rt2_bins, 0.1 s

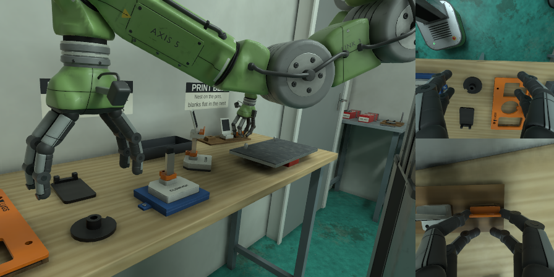R 509 -558 29, 15 -6 -99, -39 -92 0, 48, tips 19 -31 147, 18 33 147, -18 17 143, -18 -17 144. L 373 438 161, 0 0 -100, 25 97 0, 118, tips 19 67 147, 18 -67 147, -18 -67 147, -18 67 146. Base. Camera 53 697 318, 44 -86 -24, -88 -47 7

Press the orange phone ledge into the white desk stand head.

0 129 128 131 128 128 128 189 128 128 128 128 129 128 128 129 129 128 127 129 128 128 128 128 128 128 15 128 128 128 128 128 128 128 128 128 128 128 128 128 128 128
